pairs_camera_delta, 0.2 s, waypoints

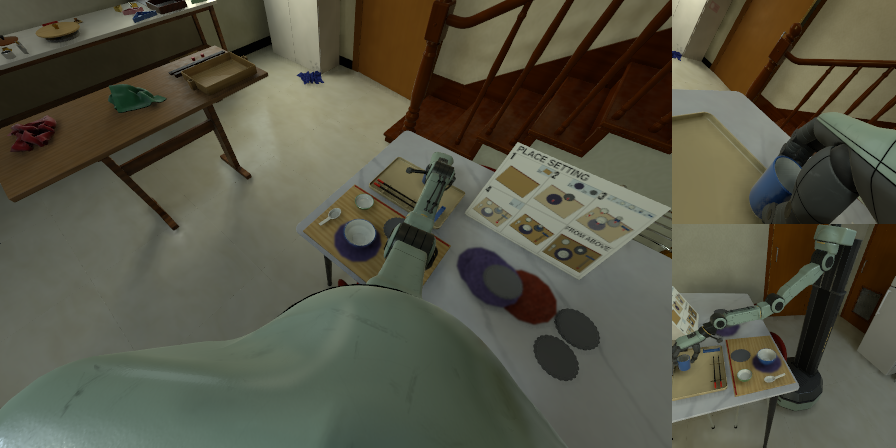R 399 -208 1024, 14 28 95, 43 -88 20, 48, tips 20 22 149, 30 89 150, 7 89 149, -14 49 75. Base. Camera 810, 0 -54 -84

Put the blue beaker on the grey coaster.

position x=+0 y=-9 z=-16 grip=-15 thumb thumb_x=+4 thumb_y=+42 thumb_z=-12 index index_x=-2 index_y=-21 index_z=-5 middle middle_x=+0 middle_y=-20 middle_z=-6 ring ring_x=+0 ring_y=+0 ring_z=-2
